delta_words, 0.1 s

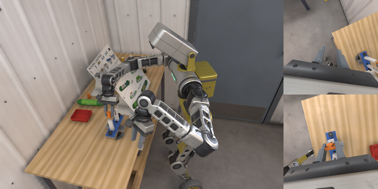R -252 824 836, -8 94 -33, -97 0 25, 27. L -72 700 537, -25 95 -21, -62 1 79, 37. Base. Camera 1883, -5 63 77, 100 7 0

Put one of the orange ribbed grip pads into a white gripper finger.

R right 1 down 4 near 1 close 27 B500500500
